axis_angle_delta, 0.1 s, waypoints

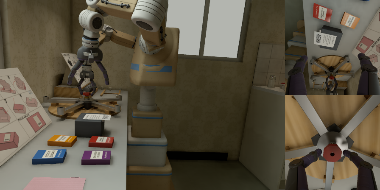R 391 -46 882, -1 0 -100, -97 26 1, 53, tips 0 -35 145, 0 34 146. L 290 393 1018, 9 -30 -95, 96 28 0, 126, tips 0 75 146, 0 -74 147. Base. Camera 131 1176 1125, -8 -98 -19, -100 7 6

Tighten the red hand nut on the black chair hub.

right position: 0.0 0.0 0.0; rotation: 0.00 -0.01 1.00 41.2; gripper: 5.4; thumb: 0.0 0.1 0.0; index: 0.0 0.1 0.0
left position: 0.0 0.0 0.0; rotation: 0.26 0.13 -0.96 0.6
base: 0.0 -0.1 0.0
